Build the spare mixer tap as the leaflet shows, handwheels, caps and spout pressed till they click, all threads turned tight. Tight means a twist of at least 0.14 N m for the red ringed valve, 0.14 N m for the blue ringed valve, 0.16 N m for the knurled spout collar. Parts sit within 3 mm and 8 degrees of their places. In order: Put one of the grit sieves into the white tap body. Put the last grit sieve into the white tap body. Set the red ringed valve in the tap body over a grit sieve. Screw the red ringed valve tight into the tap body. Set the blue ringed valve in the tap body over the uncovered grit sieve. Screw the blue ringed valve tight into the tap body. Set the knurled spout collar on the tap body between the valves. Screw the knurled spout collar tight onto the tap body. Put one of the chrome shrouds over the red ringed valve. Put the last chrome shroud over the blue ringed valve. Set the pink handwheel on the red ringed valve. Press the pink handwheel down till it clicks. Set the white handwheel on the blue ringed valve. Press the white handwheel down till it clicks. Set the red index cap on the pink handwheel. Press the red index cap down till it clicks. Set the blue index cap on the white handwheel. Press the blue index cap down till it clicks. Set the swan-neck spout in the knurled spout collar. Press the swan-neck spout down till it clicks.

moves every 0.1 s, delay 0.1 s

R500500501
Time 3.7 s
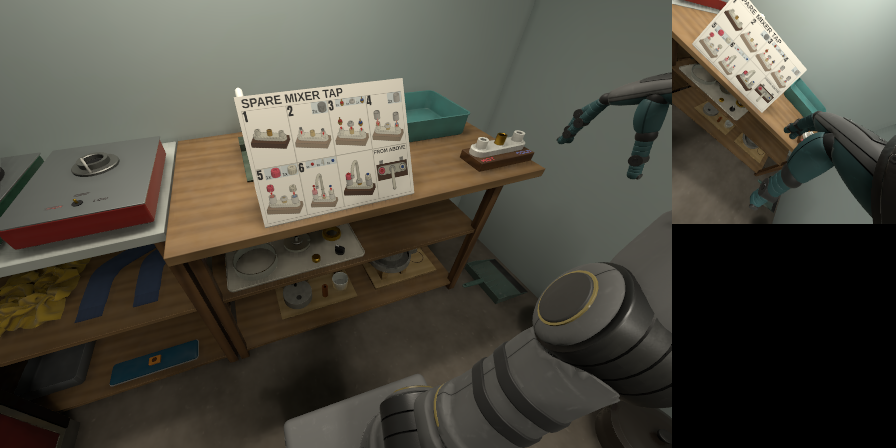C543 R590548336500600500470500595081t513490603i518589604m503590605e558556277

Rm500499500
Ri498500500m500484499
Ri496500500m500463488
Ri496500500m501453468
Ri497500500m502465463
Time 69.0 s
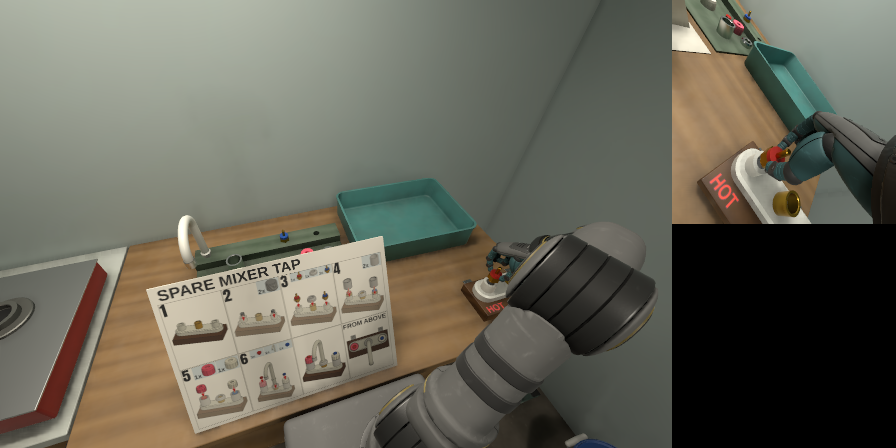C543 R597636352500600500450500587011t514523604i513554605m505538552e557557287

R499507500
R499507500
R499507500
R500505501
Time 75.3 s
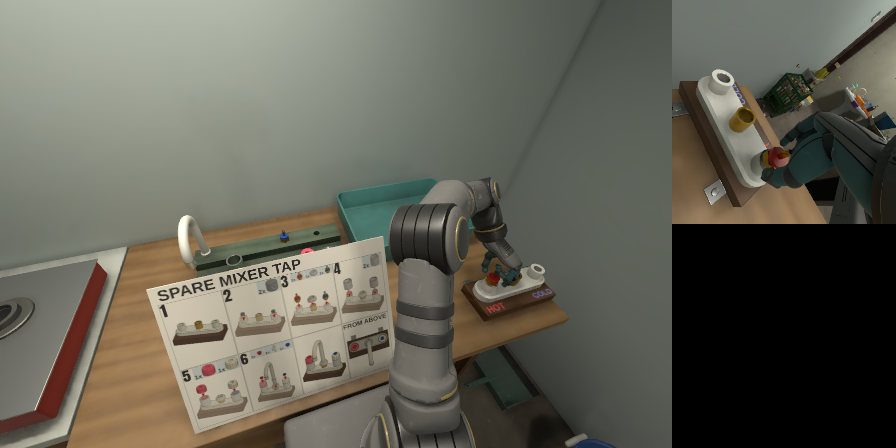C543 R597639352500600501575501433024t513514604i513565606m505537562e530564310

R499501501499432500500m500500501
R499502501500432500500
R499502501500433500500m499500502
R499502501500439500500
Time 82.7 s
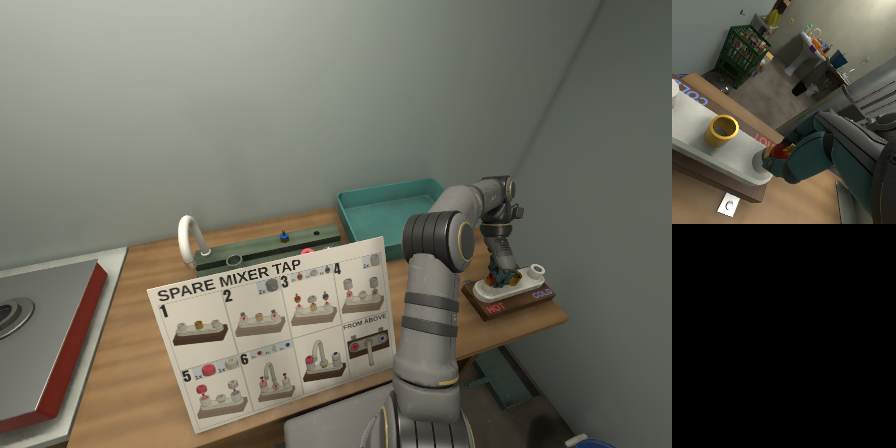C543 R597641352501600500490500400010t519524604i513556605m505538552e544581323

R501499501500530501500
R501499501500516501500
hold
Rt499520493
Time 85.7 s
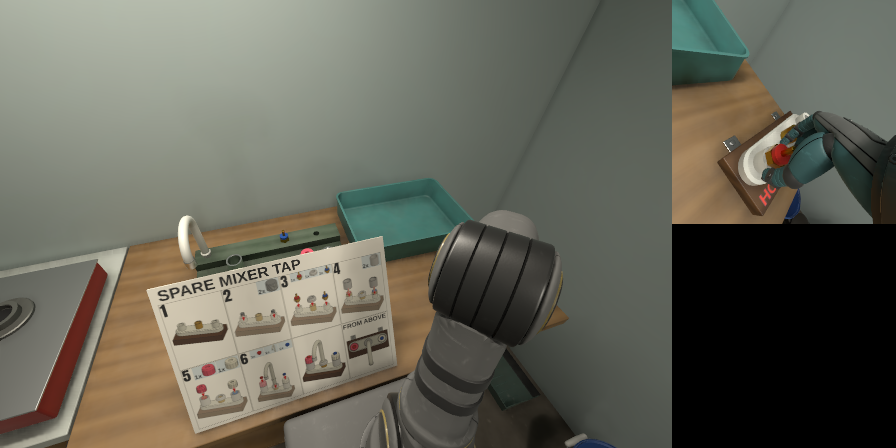C543 R596642352498600500581502559025t513514605i513565605m505538566e536551284

R501499501500467499500m501499498e517501488
R500499501500466499500m501499497
R500498501500461500500m501499497e523503491
R500498502501456500500m500499497
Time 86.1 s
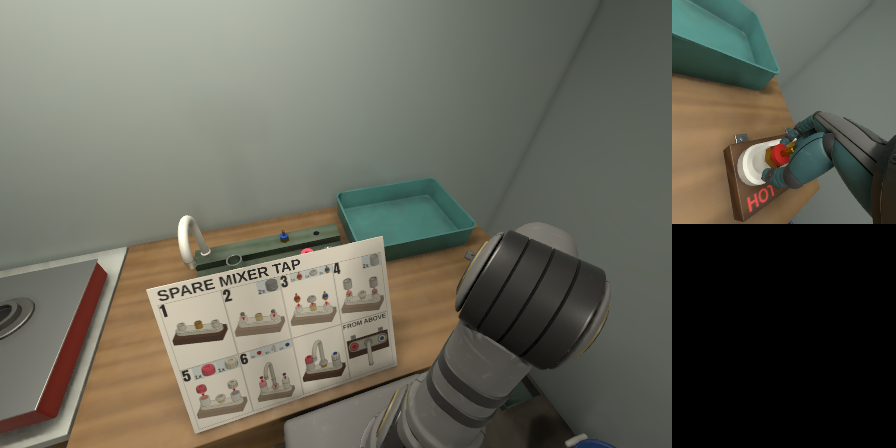C543 R597641351499600499553501585024t513514605i513565605m505537564e542551281

R500498502501448500500
R499498502502441500500m500499498
R499499502501435500500
R500499501501433500500
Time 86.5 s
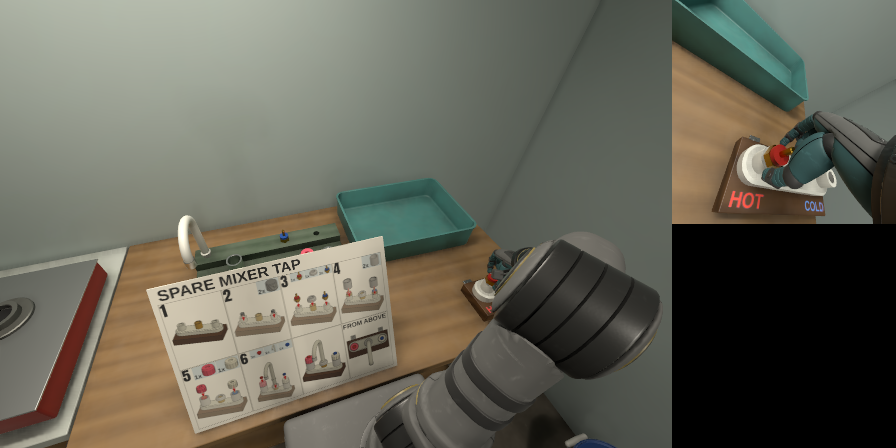C543 R597641352500600499495501600024t513514605i513565605m505536562e554555281

R500500500500432500500e547530515
R500500499500432500500
R500500499500433500500m500501501
R500500499500433500500
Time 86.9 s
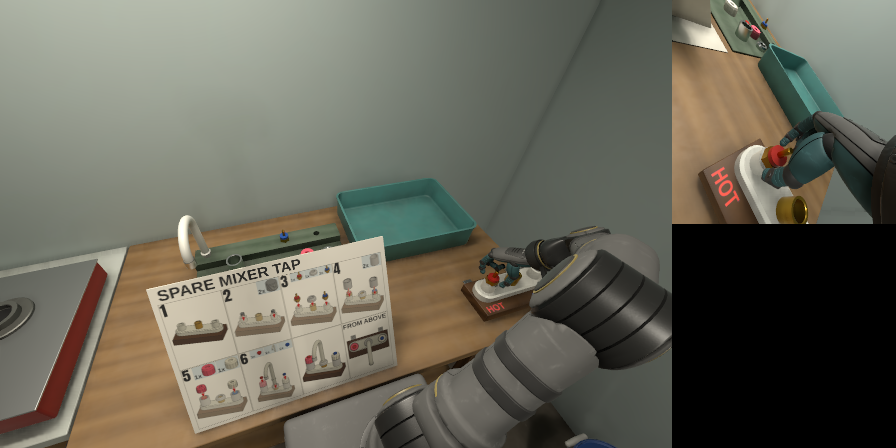C543 R597641352501600500425501566024t513514605i513565605m506536561e568565287

R500500499499433500500
R500500500499433500500
R500500500499434500500m500500501
R499500500499436500500
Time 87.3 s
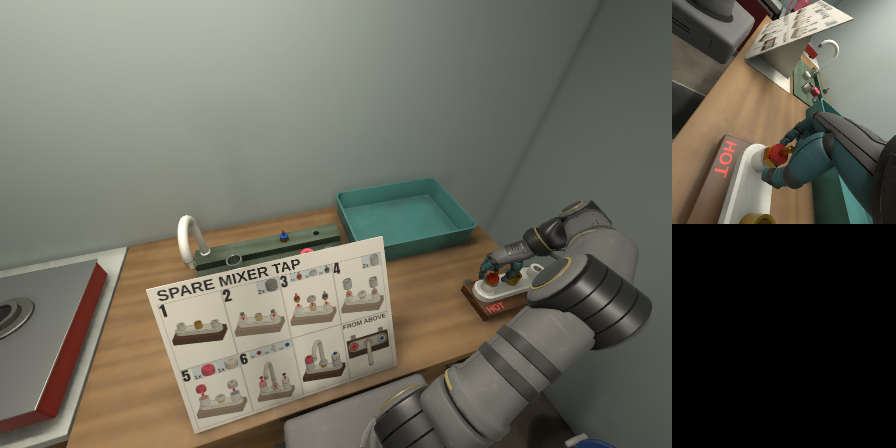C543 R597641352501600500400501494024t513514605i513565605m505537562e574578299

R499499500499445500500
R499499500499455500500
R500499500500471500500m499500500
R500499500500484500500
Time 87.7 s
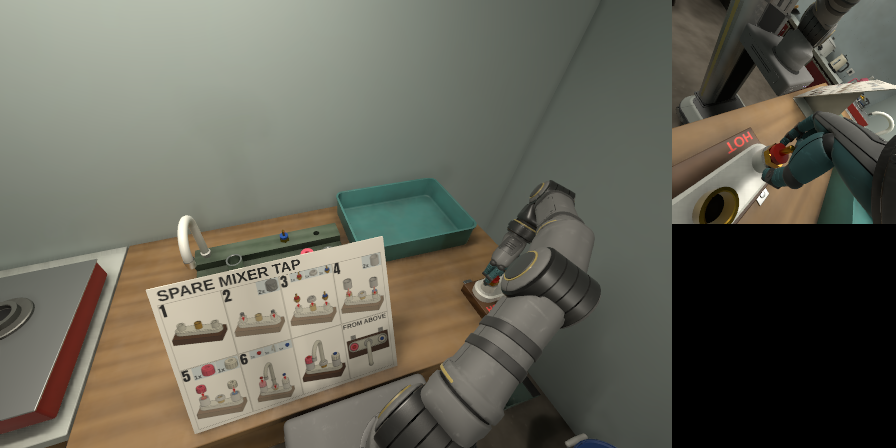C543 R597641352500600500422500437024t513514605i513565605m505536563e572583307

hold
hold
hold
R500500500500501500500t500501500i500499500
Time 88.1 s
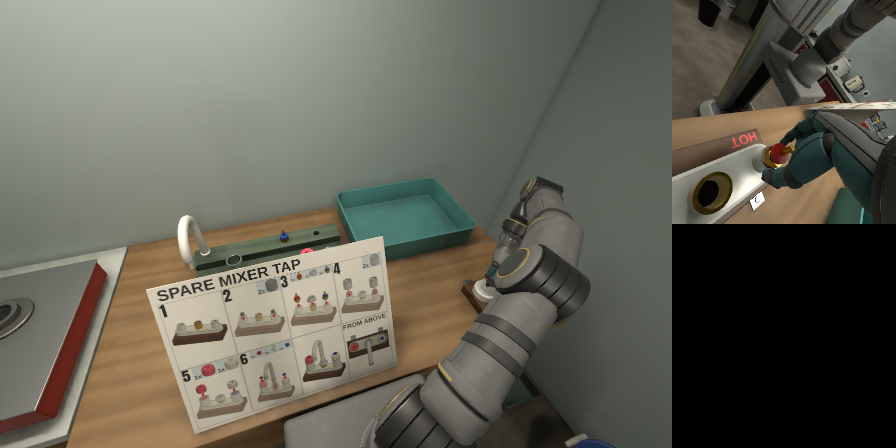C543 R597641352501600500428500430024t513514605i513565605m505536563e572583307

Rt500507500i500493500m501500500
R500500500500502500500t500512500i500488500
R500500499500502500500t500512500i500488500
R500500499500502500500t500501499i500497499
R500500500500502500500t501506498i502490497m500500498
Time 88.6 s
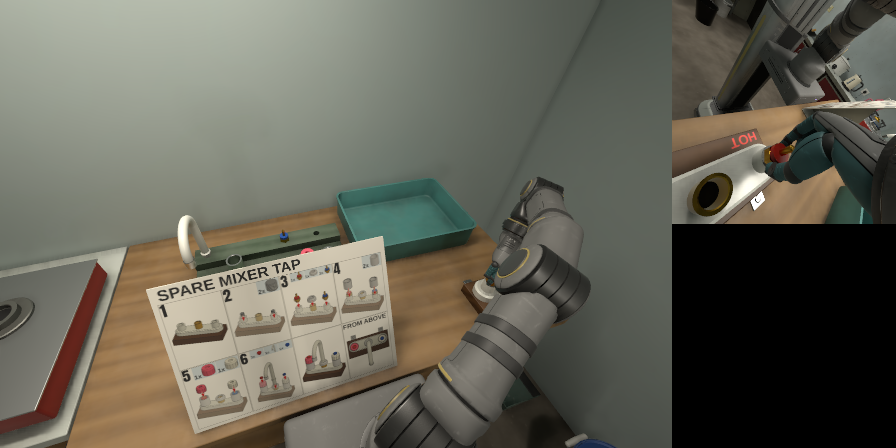C543 R597641352501600500427500432012t513523605i512558606m506536563e572583307

Rt502516494i503482493m500500497
R500499500500503500500t503522492i504477491
R500499500500512500500t502521492m500500497
R501499500500523500500t503523492i503476491
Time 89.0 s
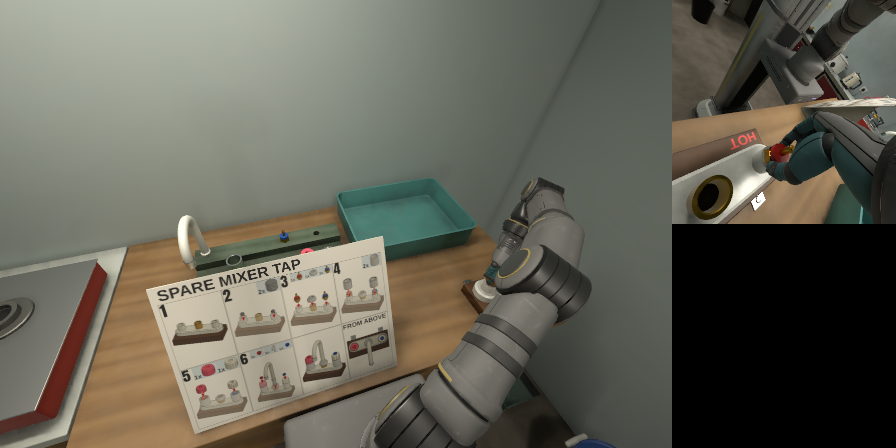C543 R596641352501600500425500434010t513524604i515556605m506537560e572583307

R501499499501539500500m500500497
R501499499500552500500i498476490
R501499499500562500500t509522492m500500497
R501499499500566500500t513522492i493477490
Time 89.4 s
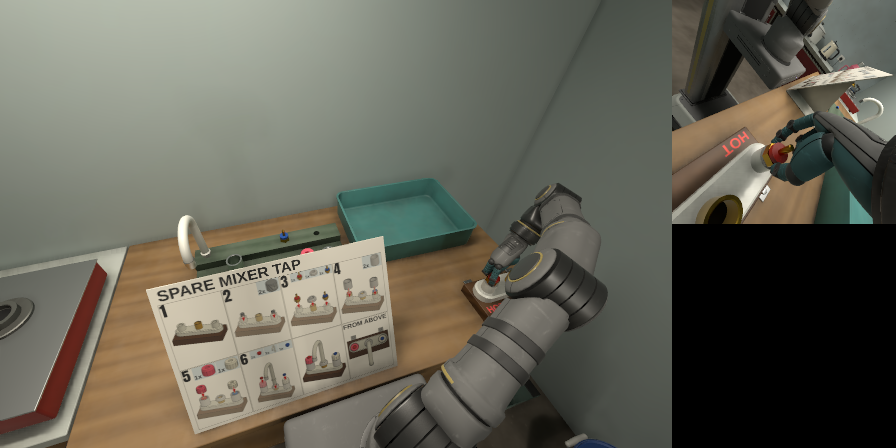C543 R597641352501600500404501473007t506525603i523554605m506537557e574579300

R500499500500568500500
R500499500500569500500t513523491i498476490m500500498
R500499500501570501500i501476490
R500499500501570500500t506524490i504478491m500501498
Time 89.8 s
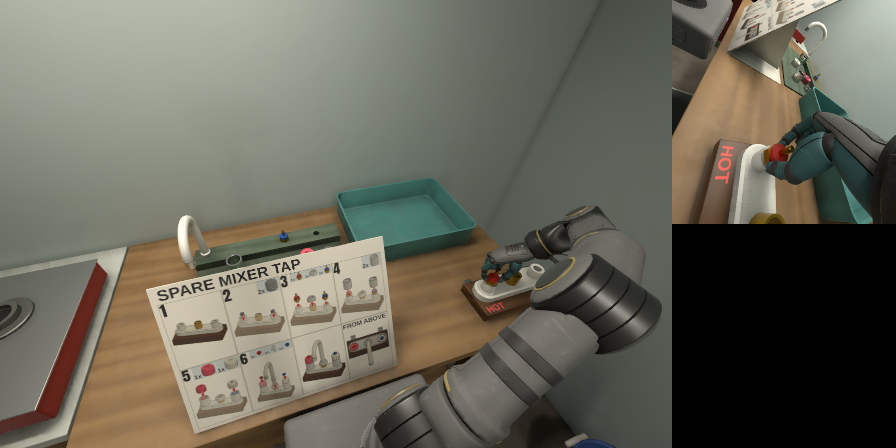C543 R597641352501600499412501548010t517523604i512555605m506537554e569566288

R499499500501570501500t501524490
R498499500500569500500
R497499499500569501500
R497499500500568500500i500477490
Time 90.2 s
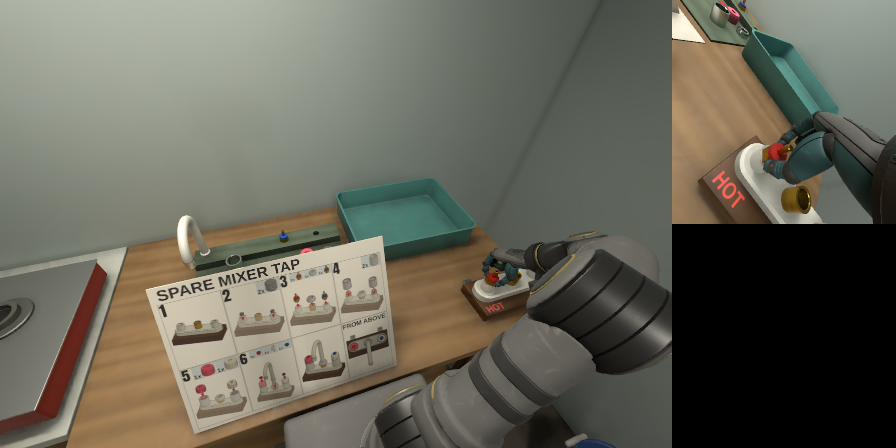C543 R597641352500600499473501596011t515522604i518555605m506538553e554555281

R498499500500560500500
R498499500500551500500t506525490i501478491
R499499501501543500500
R498499501501538499500
